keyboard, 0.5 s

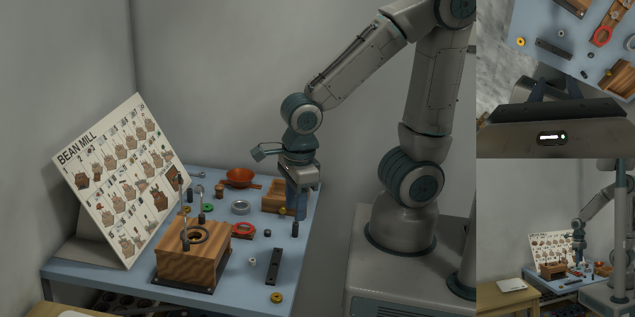R 127 619 971, 0 100 0, -30 0 95, 42. Camera 767, 0 46 89, 100 -1 0

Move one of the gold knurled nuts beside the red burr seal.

> a30 f71 s85 q9
